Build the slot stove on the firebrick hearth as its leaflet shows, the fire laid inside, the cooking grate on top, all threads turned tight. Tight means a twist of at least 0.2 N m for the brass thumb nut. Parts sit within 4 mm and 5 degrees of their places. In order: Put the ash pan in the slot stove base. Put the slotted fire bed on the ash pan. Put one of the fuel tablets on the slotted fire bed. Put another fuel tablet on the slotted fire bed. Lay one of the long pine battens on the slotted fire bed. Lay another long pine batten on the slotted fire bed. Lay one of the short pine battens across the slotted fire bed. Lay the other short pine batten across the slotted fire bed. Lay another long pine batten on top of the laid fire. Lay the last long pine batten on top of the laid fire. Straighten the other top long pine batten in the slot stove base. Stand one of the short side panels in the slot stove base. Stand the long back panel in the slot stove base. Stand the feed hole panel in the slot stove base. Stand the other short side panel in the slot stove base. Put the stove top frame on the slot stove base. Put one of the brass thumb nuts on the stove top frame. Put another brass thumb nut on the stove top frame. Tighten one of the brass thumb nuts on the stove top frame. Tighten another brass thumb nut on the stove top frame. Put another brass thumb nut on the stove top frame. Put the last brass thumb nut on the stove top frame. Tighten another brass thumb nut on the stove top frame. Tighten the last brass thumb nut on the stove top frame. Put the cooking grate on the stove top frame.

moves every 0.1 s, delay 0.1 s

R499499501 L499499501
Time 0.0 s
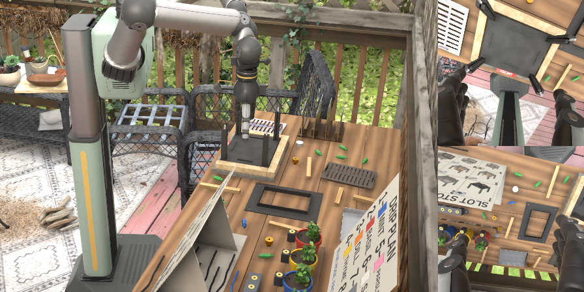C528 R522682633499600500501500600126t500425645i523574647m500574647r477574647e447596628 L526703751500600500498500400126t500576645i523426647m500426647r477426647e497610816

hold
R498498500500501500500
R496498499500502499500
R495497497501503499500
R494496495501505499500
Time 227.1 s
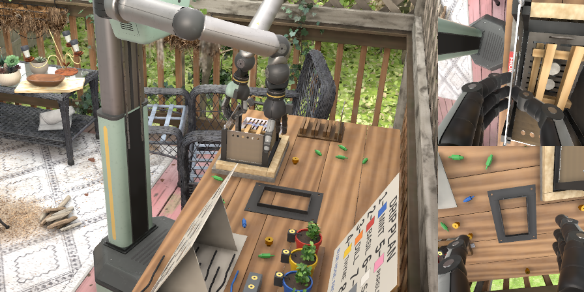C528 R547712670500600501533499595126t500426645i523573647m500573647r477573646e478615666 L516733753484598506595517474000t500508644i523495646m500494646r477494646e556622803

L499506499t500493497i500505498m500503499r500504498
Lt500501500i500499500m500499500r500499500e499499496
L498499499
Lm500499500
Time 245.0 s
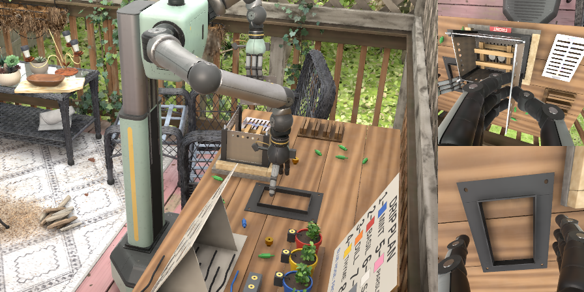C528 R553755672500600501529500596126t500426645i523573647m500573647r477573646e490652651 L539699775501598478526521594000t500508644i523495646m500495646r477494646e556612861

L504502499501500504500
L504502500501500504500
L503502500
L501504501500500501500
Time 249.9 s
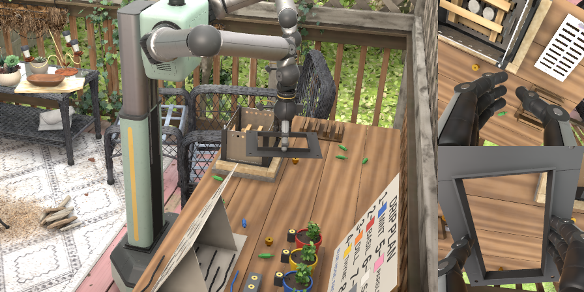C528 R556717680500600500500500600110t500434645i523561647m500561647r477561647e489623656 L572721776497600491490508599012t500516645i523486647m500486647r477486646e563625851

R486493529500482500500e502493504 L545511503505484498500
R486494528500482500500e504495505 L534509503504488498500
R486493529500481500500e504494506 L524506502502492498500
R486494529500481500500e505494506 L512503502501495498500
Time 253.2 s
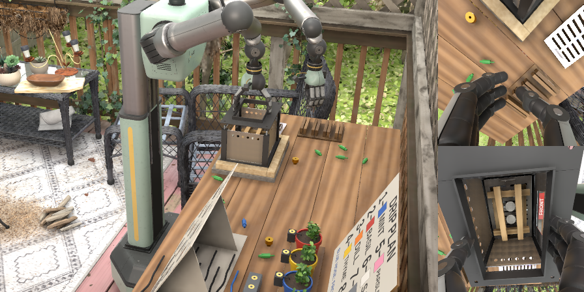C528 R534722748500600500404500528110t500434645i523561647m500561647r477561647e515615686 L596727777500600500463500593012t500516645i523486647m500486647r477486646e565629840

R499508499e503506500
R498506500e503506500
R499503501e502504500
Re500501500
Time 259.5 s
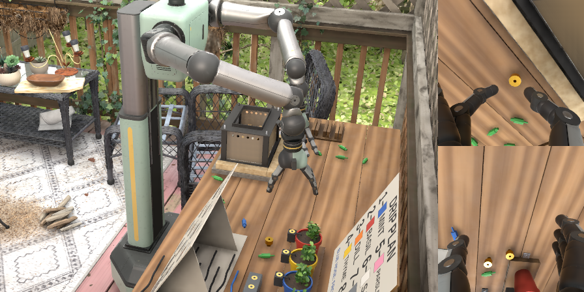C528 R563745644507600501600493498126t500425645i523573646m500573646r477573647e489643651 L578755736504600493452508587038t500529645i523397629m500473647r477400632e561650807

hold
hold
hold
L501511504500499500500
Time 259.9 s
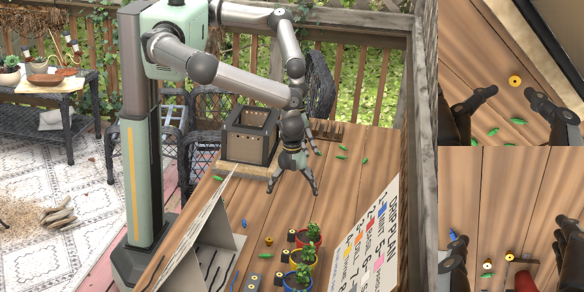C528 R563745644508600501600492498126t500425645i523573646m500573646r477573647e489644651 L578755736504600493452508587038t500529645i523397629m500473647r477400632e561650806

L502523506499499500500
L502527506
L502522504t500499500m500501500r500497497
L500518503t500498500i500501501m500505499r500498498
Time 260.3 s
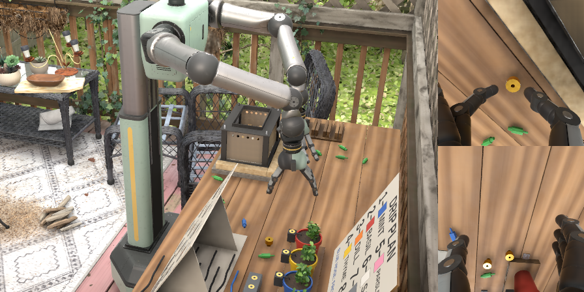C528 R563745644508600501600492498126t500425645i523573646m500573646r477573647e489644651 L579765737504600493451508587038t500529645i523397629m500473647r477400632e561657807

L499513501t500494499i500503503m500511497r500500499
L498506501t500499500i500501500m500502500r500497497
L499501501m500497500
Li500498498r500493494
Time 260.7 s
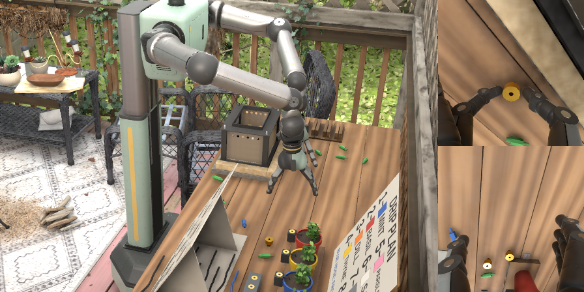C528 R563745644508600501600492498126t500425645i523573646m500573646r477573647e489644651 L579769737504600492451509587029t500526644i523399631m500479646r477403634e561660806

Lm500497501
L499499502t500499500m500501500r500496496
Lt500496500m500504500r500499499
L498499502m500505500
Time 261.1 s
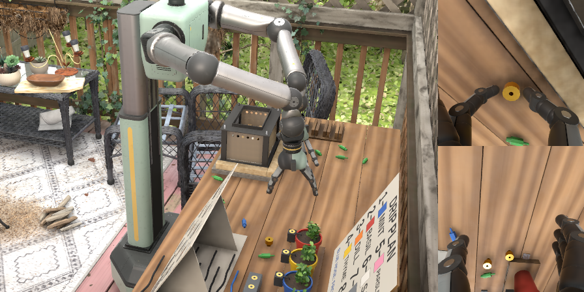C528 R563745644508600501600492498126t500425645i523573646m500573646r477573647e489644651 L579769738504600492451509587032t500526645i523397629m500476646r477398629e561660806

Lt500496500m500504500
Lt500496500m500504500
Lt500496500m500504500
Lt500498500i500501501m500504499
Lt500489496i500504504m500518493r500503503
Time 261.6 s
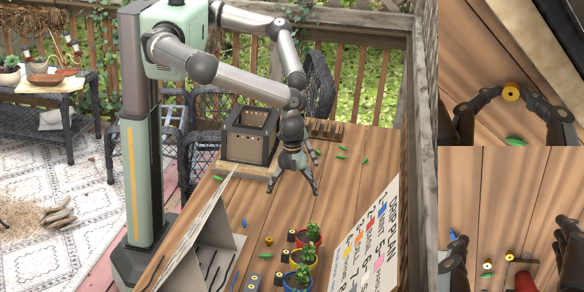C528 R563745644508600501600492498126t500425645i523573646m500573646r477573647e489644651 L579769738504600492451509587023t500521645i523397629m500481647r477397629e561660806

Lt500480492i500506505m500531485r500506505
Lt500477490i500506505m500532483r500506505
Li500506505m500530485r500506505
Lt500480492i500506505m500527487r500506505
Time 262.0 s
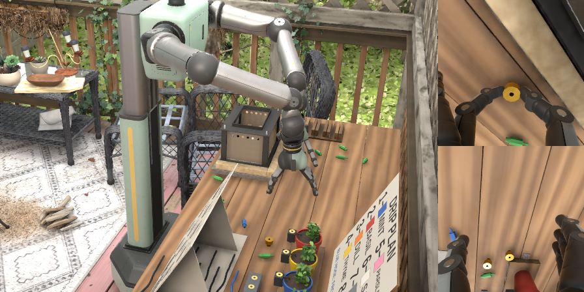C528 R563745644508600501600492498126t500425645i523573646m500573646r477573647e489644651 L579769738504600492451509587018t500520644i523403634m500484645r477403634e561660806

Ri500505498r500505498 Li500506505r500506505
Ri500515493r500514493 Li500506504r500506504
Ri500524487r500519490 Li500504503m500528486r500504503
Rt500499500i500519489m500501500r500516491
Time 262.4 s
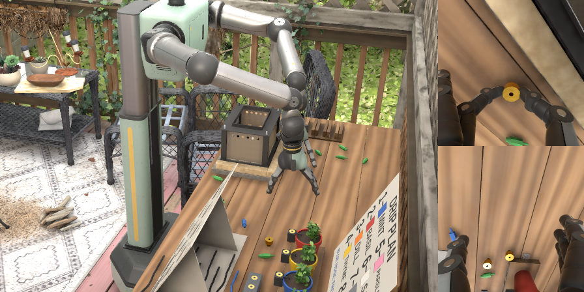C528 R563745644508600501600492498126t500425645i523582643m500573646r477581644e489644651 L579769738504600492451509587018t500519644i523410639m500484646r477410639e561660806

Ri500513491r500513491 Li500503502r500504502
Ri500509493r500512491 Li500501501r500501501
hold
Lr500502501
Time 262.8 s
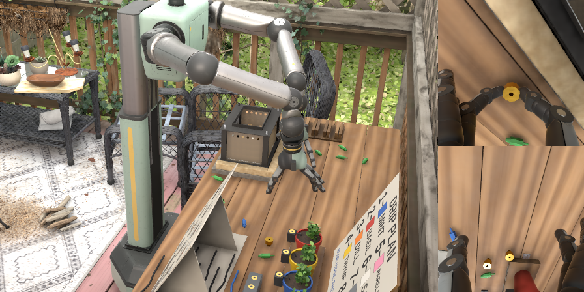C528 R563745644508600501600492498126t500424645i523600631m500574646r477598633e489644651 L579769738504600492451509587018t500519644i523411640m500484646r477412641e561660806

Rt500502500m500498500r500503498 L499496501t500481492m500527487r500502501
Rt500506500m500494500 L499484501t500483493m500524489
Rt500509500m500491500 L499470502t500484494m500523490r500502501
Rt500510499m500490500 L500457502t500485494m500521491r500503501e503473505
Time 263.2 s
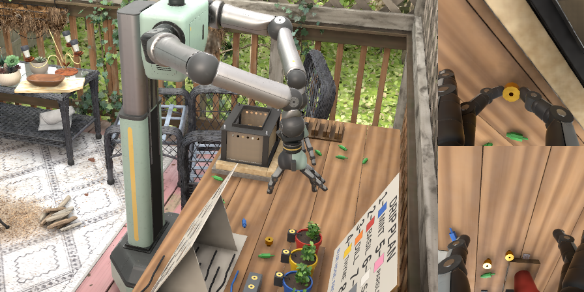C528 R563745644508600501600492498121t500429646i523602629m500568647r477603629e489644651 L579763738504600492451509587018t500519644i523412641m500484646r477414642e562656808

Rt500510499m500489500 L499450502e502467505
Rt500508499m500489500 L499449507t500486495m500520492r500503501
Rt500507500m500489500 L498451513r500504502
Rt500506500m500489500 L499455525501500501500t500487495m500519492r500505502
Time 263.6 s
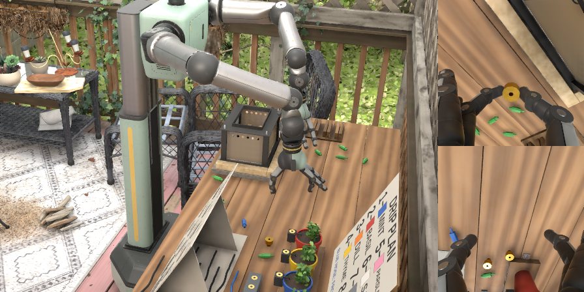C528 R563745644508600501600492498101t500439645i523602629m500557647r477603629e489643651 L579744739505600492451509587018t500519644i523412641m500483646r477418643e563645812

Rt500507500m500489500 L498462536502500501500
Rt500507500m500488500 L497471544502500501500m500518492e504479537
Rt500508500m500488500 L497478549502501501500m500518493e503484541
Rt500509500m500488500 L497483551502501501500t500488496e501487541
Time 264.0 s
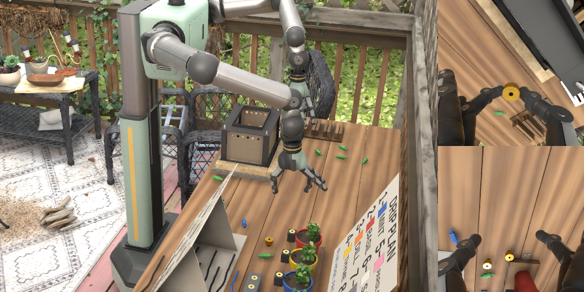C528 R563745644508600501600492498081t500446645i523602629m500544647r477603629e489644651 L578729755504600494452507587018t500519644i523412641m500483646r477422645e565634826

Rt500509500m500488500 L497484551e497482542
Rt500509500m500489500 L497485552502500501500e494479541
Rt500509500m500495500 L497485551502500501500e492483540
Rt500509500m500495500 L497485550502501501500e491489541
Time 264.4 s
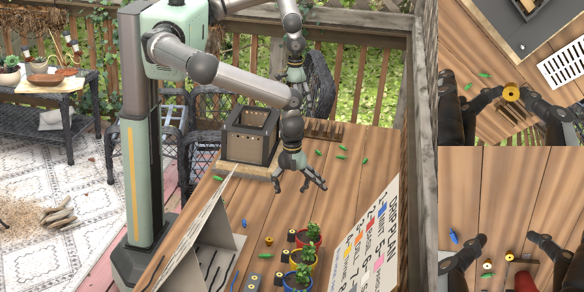C528 R563745644508600501600492498058t500455645i523602629m500530647r477603629e489644651 L577722777503600496452505588019t500520644i523412641m500483646r477422645e564626846

Rt500509500 L497485551502501501500m500516494e489493542
Rt500510500 L498485551502501501500t500489496e485488540
Rt500504500 L497486550502500501500e482484536
Rt500508498i500498502m500487496r500499501 L497486546502500501500e482488534
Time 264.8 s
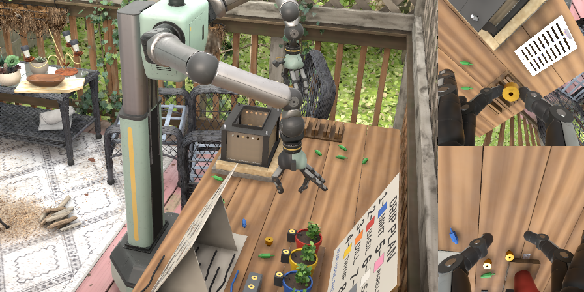C528 R563745644508600501600492498045t500465645i523602629m500527647r477603629e489644651 L576716798502600498453502588019t500520644i523412641m500483646r477422645e559621865

Rt500502500i500501500m500500499r500500499 L497488539e485496528
Rt500505500m500502501 L498491530501500501500
Rm500506502 L499494520501500501500
Rt500503500m500503501r500504497 L499497510
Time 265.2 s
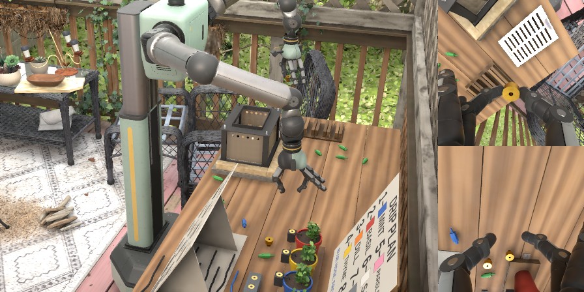C528 R563745644508600501600492498039t500469645i523602630m500525646r477600632e489644651 L575712813501600499453501588019t500520644i523412641m500483646r477422645e551618879

Rr500504496 L499498503
hold
Rr500501499
hold
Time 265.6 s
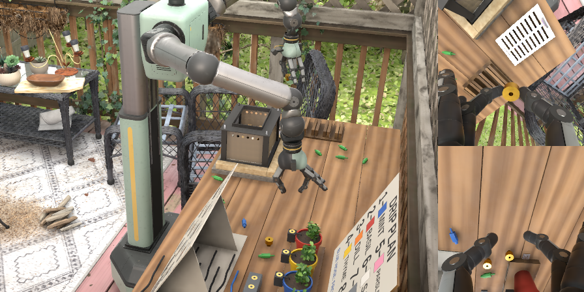C528 R563745644508600501600492498038t500471645i523602630m500527647r477603629e489644651 L575712815500600500453500588019t500520644i523412641m500483646r477422645e550619881

Lt500490496m500515494 B498495503
B495485508
B491473514
Lt500489496 B488463519
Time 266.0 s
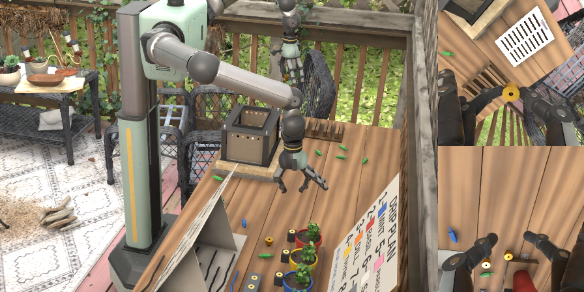C528 R563745643508600500600492500038t500471645i523602630m500527647r477603629e488644647 L572712814500600500451500587019t500520644i523412641m500483646r477422645e545619878

B485453523
Lm500517494 B482446527
B481442530
B481439532
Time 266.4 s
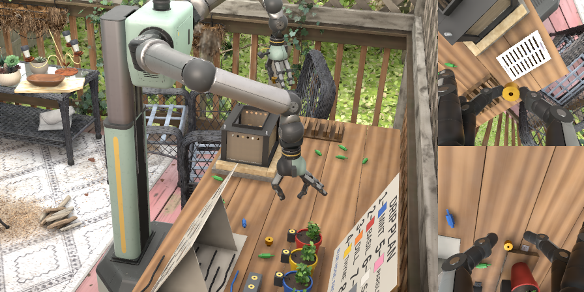C528 R561745632508600501599492508038t500471645i523602630m500527647r477603629e486644631 L556711802500600500445500583019t500520644i523412641m500483646r477422645e524618866

B481438532
Lm500515494 B480438532
B481441530
Lt500490497 B483446527
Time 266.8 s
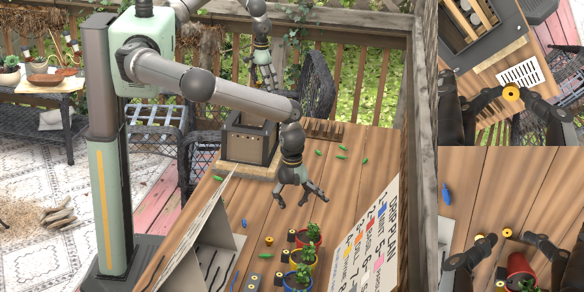C528 R561745621507600502598492517038t500471645i523602630m500527647r477603629e487644617 L541712791500600500438500578019t500520644i523412641m500483646r477422645e507619854

B485455523
Lt500491497m500514495 B487463519
B491473514
R499498503 Lm500513495 B495485508
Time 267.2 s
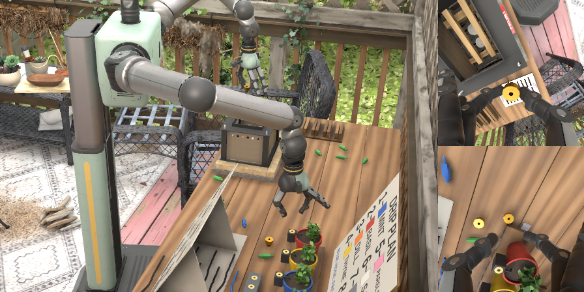C528 R560745612507600503597492523038t500471645i523602630m500527647r477603629e487644600 L529711780500600500432500574019t500520645i523412641m500483646r477422645e488619838

Lt500491497m500512495
hold
hold
hold
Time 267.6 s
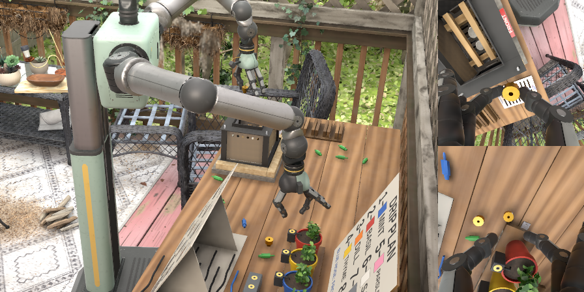C528 R561745612507600503597492524038t500471645i523602630m500527647r477603629e487644599 L528712780500600500432500573019t500520645i523412641m500483646r477422645e487619837

Lt500490496m500515494
Lt500489496
Lm500516494
Lt500488496m500517494
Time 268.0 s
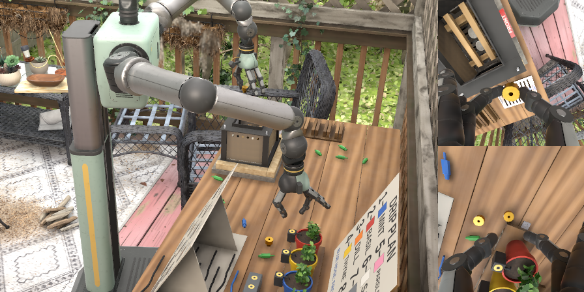C528 R560745612507600503597492524038t500471645i523602630m500527647r477603629e487644599 L528711779500600500432500573019t500520644i523412641m500483646r477422645e487618837

hold
hold
R499510501 L496501500500493499500
R499521501 L493503500499485498500t500490496m500516494
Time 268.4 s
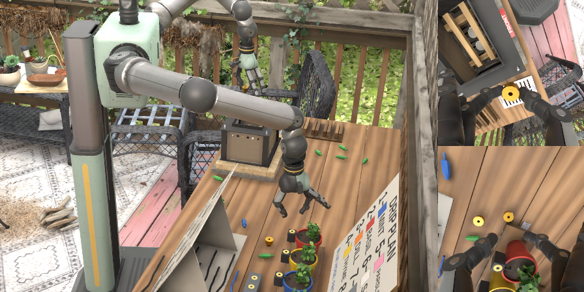C528 R560747612507600503597492524038t500471645i523602630m500527647r477603629e488645599 L528712779501600500429500571019t500519644i523412641m500483647r477422645e487619837

R499523501500500499500 L491505500498478497500t500491497m500515495
R500516501 L491506500498475496500m500514495
R499509501 L491506500498476496500t500492497
L492504500498481497500m500513495e497503504
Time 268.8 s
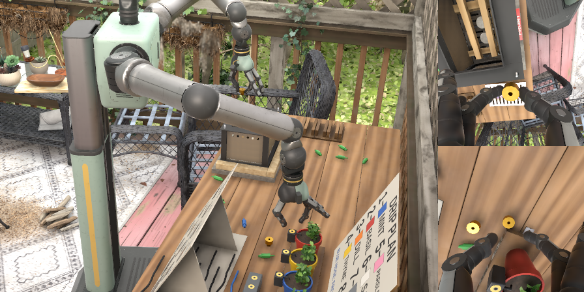C528 R561755612508600503597492524038t500471645i523602630m500527647r477603629e489649600 L525714779505600499411505546019t500519644i523412641m500482647r477422645e485622840

L493503500498486498500
L496501500498490499500
L497501500
L499500500500499500500
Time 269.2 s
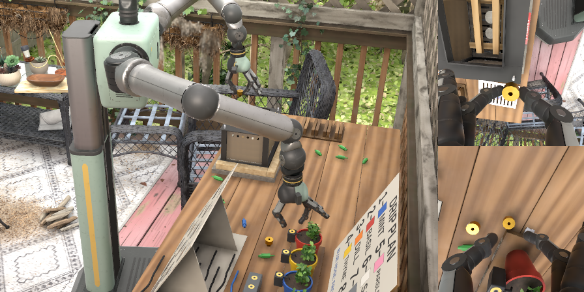C528 R561755612508600503597491524038t500471645i523602630m500527647r477603629e489649600 L523715779508600497404509528019t500519644i523412641m500482647r477422645e484623843

hold
hold
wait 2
L498499500
R498498499
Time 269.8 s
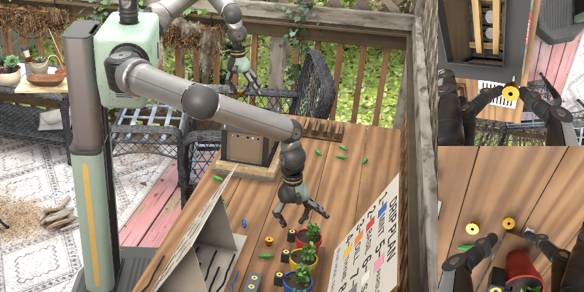C528 R561755612508600503597491524038t500471645i523602630m500527647r477603629e489649600 L523716779508600498404508528019t500519644i523412641m500482647r477422645e484623842

hold
R499499500
L499499500
hold
R499505501
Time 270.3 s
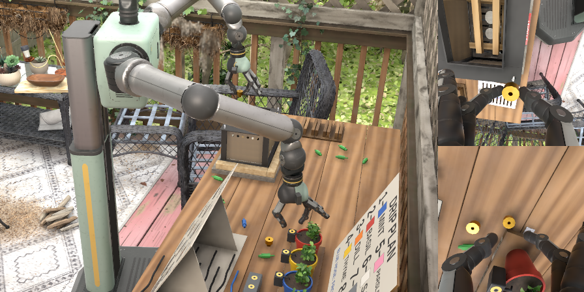C528 R561755612508600503597491524038t500471645i523602630m500527647r477603629e488649600 L523716779508600498404509528019t500519644i523412641m500482647r477422645e484623842

R499517502500499500500
R499524503
R499524503
R499520501t500501500m500499500
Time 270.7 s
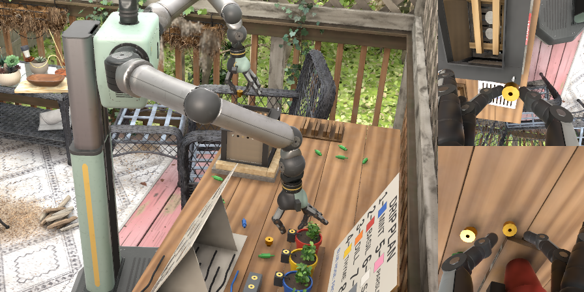C528 R561762613508600503597492525038t500471645i523602630m500527647r477603629e490653601 L523716779508600498404509528019t500519644i523412641m500482647r477422645e484623842

R498515501t500505499i500499500m500493498r500498502
R499508501t500501500i500501499m500499500r500499500
R499502500t500504499i500501499m500495499r500499501
Rt500500501m500502501r500501499
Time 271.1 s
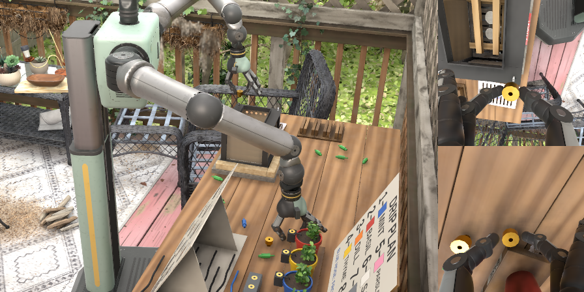C528 R561768613508600503597492525033t500473645i523599632m500523646r477601630e491657603 L523716779508600498404508528019t500519644i523412641m500482647r477422645e484623842

Ri500504497
Rm500503501
R499499501t500503500i500502498m500497500
Rt500506500m500495500
hold
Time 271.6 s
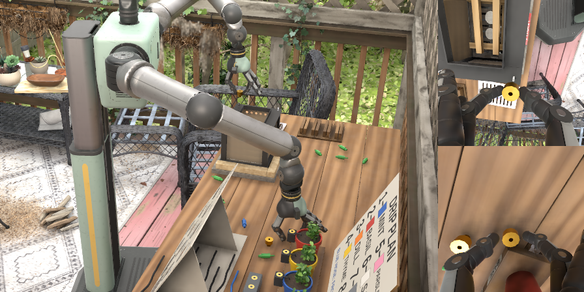C528 R561768613508600503597491525032t500474645i523602629m500523647r477603629e491657603 L523716779508600498404509528019t500519644i523412641m500482647r477422645e484623842

Rt500506500m500495500
Rt500505499m500494499r500499501
Rt500512495i500496504m500482493r500495504
Rt500519492i500494505m500472487r500494505
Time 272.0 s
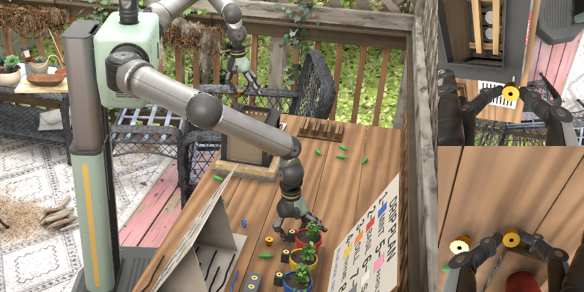C528 R561768613508600503597492525022t500479645i523602629m500519647r477602629e491657603 L523716779508600498404508528019t500519644i523412641m500482647r477422645e484623842

Ri500494505m500474488r500494505
Rt500517493i500494505m500476489r500494505
Rt500516494i500494505m500477490r500494505
Rt500515494i500493505m500478490r500493505
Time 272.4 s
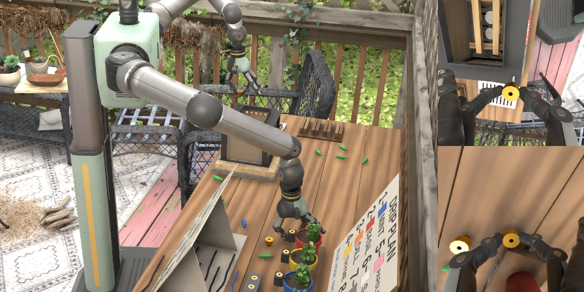C528 R561769613508600503597492525019t500481644i523596635m500517646r477595635e491657603 L523716779508600498404508528019t500519644i523412641m500482647r477422645e484623842

R498491502499497499500i500494504m500478491r500493504e502493500
R498479506499493499500m500479491e501484498
R497473512498485500500i500496503r500495503
R496478521497475500500t500514495i500495503r500493504
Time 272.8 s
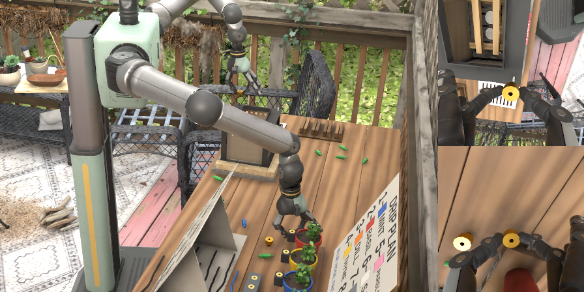C528 R560765614509600502595491530019t500481644i523589640m500517646r477588640e491653602 L523716779508600498404508528019t500519644i523412641m500482647r477422645e484623842

R495484526497468500500i500496502r500493504e504493505
R495486527497467501500i500499500e506495507
R495486528497466501500i500499500r500497501e507491508 L499499500
R496486528497466500500i500497502r500498501e508487510
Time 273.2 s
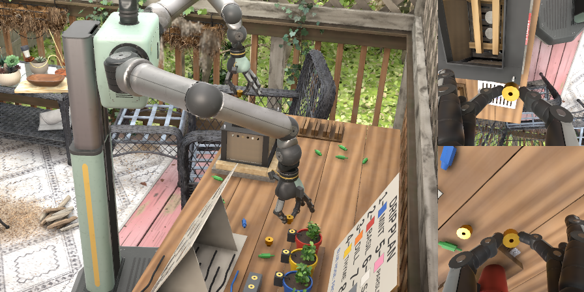C528 R559757624508600502574493567019t500480645i523585642m500517646r477581644e491648603 L523716779508600498404508528019t500519644i523412641m500482647r477422645e484623842

R495487526496467500500e510488513
R495487528497466501500i500496502m500480492r500498501e508495510
R495487527497467501500i500499500
R495487527497467501500
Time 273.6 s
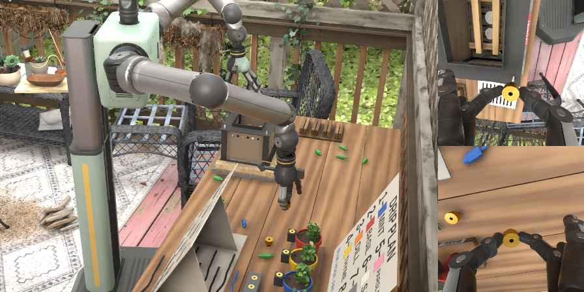C528 R557752636507600501531497595019t500480645i523582644m500517646r477579645e494644606 L523716779508600498404508528019t500519644i523412641m500482647r477422645e484623842

R495486527497467501500i500499500
R495486528498466501500i500497501
R495486527498467501500
R495487527497467501500e510485519
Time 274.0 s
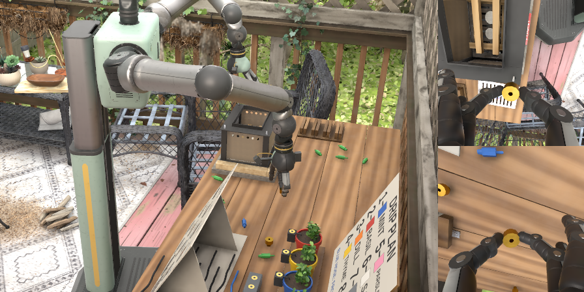C528 R555745649506600500475502597019t500481644i523580644m500517646r477578645e498638612 L523716779508600498404508528019t500519644i523412641m500482647r477422645e484623842

R496487527497467501500e511485522
R495486528498466502500
R495486528498466502500e509496517
R495487527498467502500
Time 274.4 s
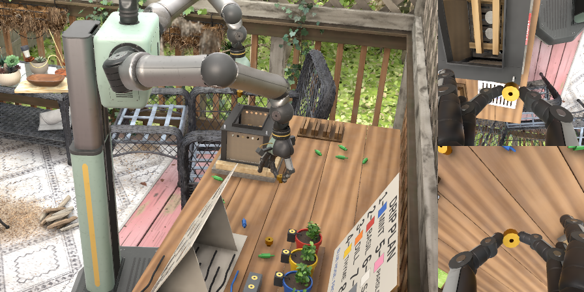C528 R554740661504600498431504572019t500481644i523579645m500517646r477578645e501632620 L523716779508600498404508528019t500519644i523412641m500482647r477422645e484623842

R495488526498467502500
R495487526498467501500
R495486527498466501500
R495487527498467502500
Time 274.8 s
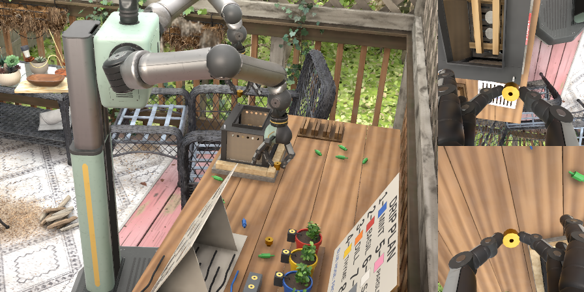C528 R552735671503600497406504535019t500481644i523579645m500517646r477578645e504629626 L523716779508600498404508528019t500519644i523412641m500482647r477422645e484623842

R495487527498467502500e505485526
R495487526499467502500
R495486527499466503500 Lm500514495
R495487527499466503500
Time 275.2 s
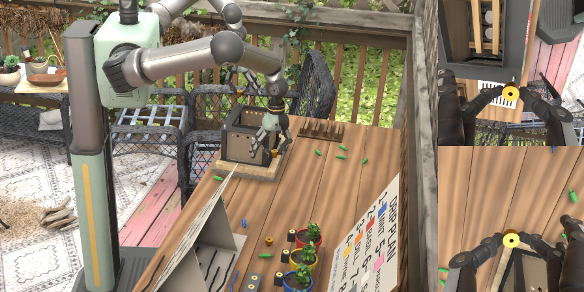C528 R550729684502600496402501479019t500481644i523579645m500517646r477578645e506621639 L523716779508600498404508528019t500519644i523412641m500482647r477422645e484623842

R495486527499466502500
R495487526499467502500
R495487526499467503500
R495487526499466503500e498486532
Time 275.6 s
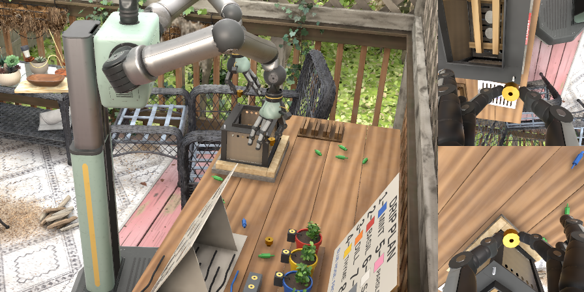C528 R549724696501600494426497433019t500481644i523579645m500517646r477578645e506616650 L523716779508600498404509528019t500519644i523412641m500483647r477422645e484623842

R495487526499467502500
R495486527499466502500
R495487524499469503500
R496489521499472503500
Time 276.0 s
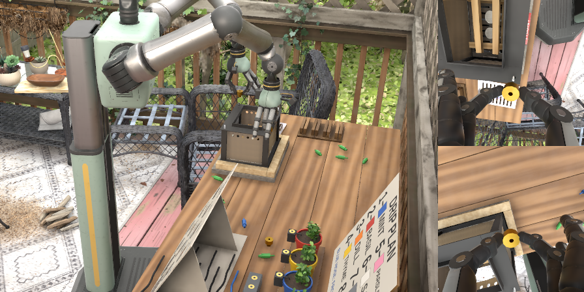C528 R547719708500600493467493406019t500481644i523579645m500517646r477578645e504610662 L523716779508600498404509528019t500519644i523412641m500483647r477422645e484623842

R496491517500478502500
R497493512500484501500
R498495506500490501500
R498498502
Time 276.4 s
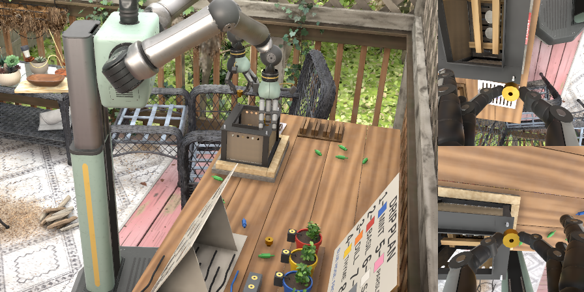C528 R546715715499600492497492400019t500481644i523579645m500517646r477578645e502608669 L523716779508600498404509528019t500519644i523412641m500483647r477422645e484623842

hold
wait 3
R499499498
hold
hold
